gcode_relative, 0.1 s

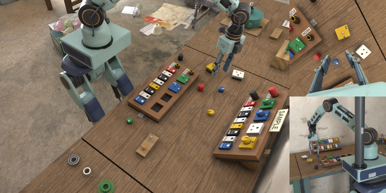R 563 265 82, -1 -1 -100, 33 94 -1, 60. Base. Camera 770 -602 777, -41 54 -74, 79 61 2

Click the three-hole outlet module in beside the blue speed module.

G91 G1 X13.3 Y20.2 Z-2.9 A0.0 B0.2 C7.7 S59.9
